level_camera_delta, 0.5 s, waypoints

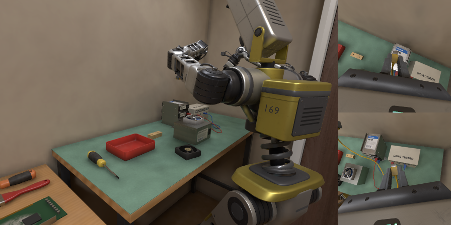R 323 52 1262, -59 79 17, 29 0 96, 17. L 62 55 1144, -52 81 29, 49 0 87, 17. Base. Camera 1184, 1 23 97, 100 -5 0

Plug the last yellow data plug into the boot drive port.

R501499498500500500484 L501499499500500500483 B507500501
